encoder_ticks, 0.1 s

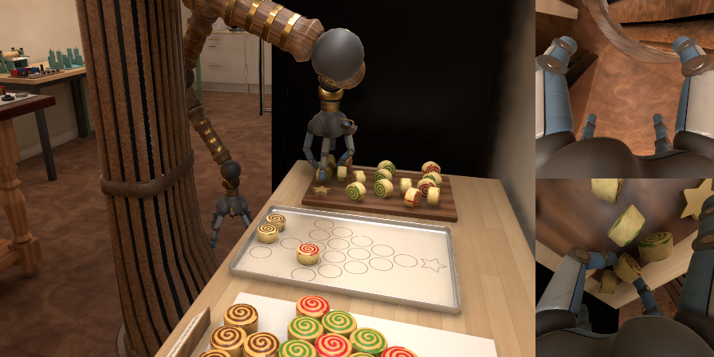R joints 15 69 -112 108 62 -78 -78, 455 87 934, 0 0 -100, -100 4 0, 47, tips 0 -33 179, 140 0 163, 0 33 179, -141 0 162. L joints -32 -43 5 84 6 -41 86, 66 298 524, -1 0 -100, -47 -88 0, 195, tips 0 110 179, 110 0 179, 0 -110 179, -110 0 179. Torso joints 522. Base. Camera 540 -1284 1442, -19 91 -38, 98 20 0
2224,2832,777,3282,2758,1166,1164,47,0,-33,179,140,0,163,0,33,179,-141,0,162,1682,1554,2108,3003,2114,1583,3027,195,0,110,179,110,0,179,0,-110,179,-110,0,179,522,0,0,2048

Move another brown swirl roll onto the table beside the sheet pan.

2225,2840,786,3292,2767,1157,1166,32,0,-30,178,135,0,167,0,29,177,-134,0,167,1682,1554,2108,3003,2114,1583,3027,195,0,110,179,110,0,179,0,-110,179,-110,0,179,522,0,0,2048
